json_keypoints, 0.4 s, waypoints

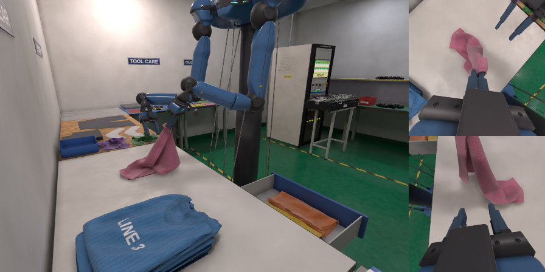R 427 -233 951, 5 59 -81, 99 4 9, 52. L 420 -42 1032, 25 -43 -87, -89 -46 -2, 4. Base. Camera 898 840 1278, -59 -75 -29, -78 62 -1
{"right": {"points": [421.3, -303.4, 1047.7, 391.3, -234.2, 947.6, 463.3, -231.1, 954.4]}, "left": {"points": [390.8, 10.0, 1135.5, 409.4, -47.6, 1031.3, 431.0, -36.6, 1031.8]}, "base": [0.0, 0.0, 0.000]}

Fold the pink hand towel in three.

{"right": {"points": [415.0, -274.9, 1003.5, 374.6, -194.3, 917.3, 441.9, -185.8, 920.5]}, "left": {"points": [391.0, 9.4, 1136.2, 412.1, -47.3, 1032.1, 429.8, -38.1, 1032.6]}, "base": [0.0, -0.2, -0.001]}
